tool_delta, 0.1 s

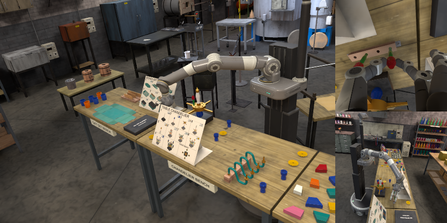R -117 973 1843, 6 99 8, -45 -5 89, 16, tips 0 -21 175, 30 100 174, 0 19 177, -30 103 173. Base. Camera 1958, -6 46 89, 99 14 0

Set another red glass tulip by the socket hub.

R497500479500500499486t500523490i500495503m500465482r500495503 B500500500
